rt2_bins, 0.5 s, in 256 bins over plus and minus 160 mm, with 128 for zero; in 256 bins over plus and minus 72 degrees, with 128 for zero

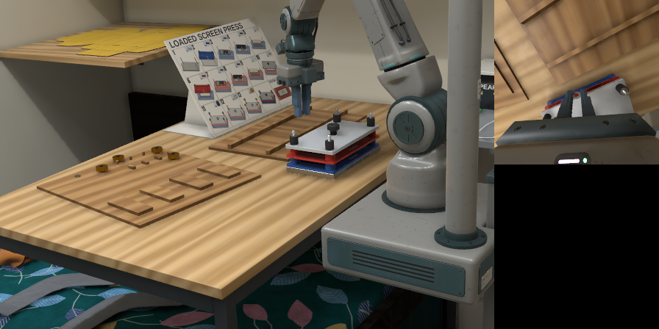R 470 -199 955, 1 0 -100, -35 -94 -1, 15. Base. Camera -539 1342 1461, 58 -75 -33, -80 -59 -7

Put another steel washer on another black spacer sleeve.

0 42 73 143 128 128 120 255 128 128 128
